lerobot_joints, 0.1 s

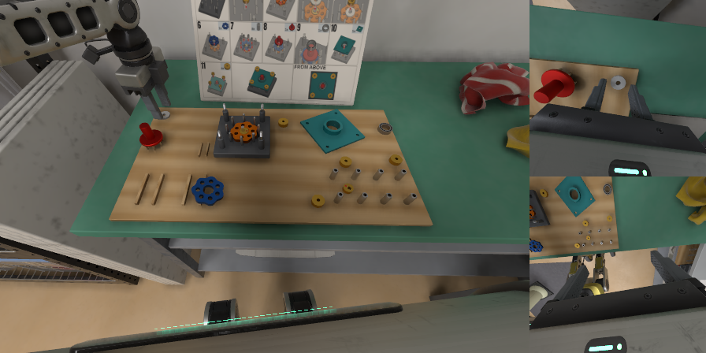R joints -3 120 35 105 -51 108 -148, 313 -344 333, 0 0 -100, 0 -100 0, 110. L joints 91 25 -101 58 96 -82 107, 581 201 36, 0 0 -100, 97 -25 0, 40. Torso joints 380. Base. Head -6 56. Camera 111 -8 391, 56 -6 -83, -11 -99 0
{"right_j1.pos": -3.4, "right_j2.pos": 120.0, "right_j3.pos": 35.2, "right_j4.pos": 105.1, "right_j5.pos": -51.0, "right_j6.pos": 107.7, "right_j7.pos": -148.1, "right_grip.pos": 100, "left_j1.pos": 90.8, "left_j2.pos": 25.5, "left_j3.pos": -100.6, "left_j4.pos": 57.6, "left_j5.pos": 95.8, "left_j6.pos": -81.7, "left_j7.pos": 107.1, "left_grip.pos": 36, "t1.pos": 380.0, "forward.pos": 0.0, "left.pos": 0.0, "turn_left.pos": 0.0, "pan.pos": -6.1, "tilt.pos": 56.0}

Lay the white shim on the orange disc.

{"right_j1.pos": -3.4, "right_j2.pos": 120.1, "right_j3.pos": 35.2, "right_j4.pos": 105.1, "right_j5.pos": -51.0, "right_j6.pos": 107.7, "right_j7.pos": -148.1, "right_grip.pos": 100, "left_j1.pos": 90.4, "left_j2.pos": 25.4, "left_j3.pos": -100.6, "left_j4.pos": 57.5, "left_j5.pos": 95.6, "left_j6.pos": -81.4, "left_j7.pos": 107.1, "left_grip.pos": 36, "t1.pos": 380.0, "forward.pos": -0.3, "left.pos": 0.0, "turn_left.pos": 0.0, "pan.pos": -6.1, "tilt.pos": 56.0}
